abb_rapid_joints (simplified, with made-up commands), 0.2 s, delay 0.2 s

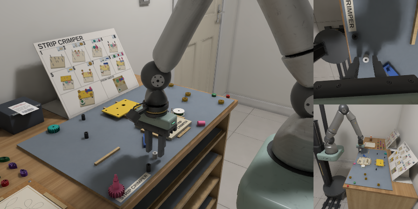R joints -3 27 21 130 -22 26 -49, 392 141 38, 0 0 -100, 100 2 0, 31. Torso joints 496. Base. Camera 23 670 486, 51 -74 -43, -82 -57 1
MoveAbsJ [-2.9,26.8,21.4,130.4,-22.2,26.0,-48.6], v10, fine, tool0;
g_MoveTo 30.7;
Set_torso [496.1];
Set_base [0.0,0.0,0.0];

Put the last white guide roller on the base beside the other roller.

MoveAbsJ [-4.2,28.5,20.0,130.5,-23.6,24.3,-47.3], v40, fine, tool0;
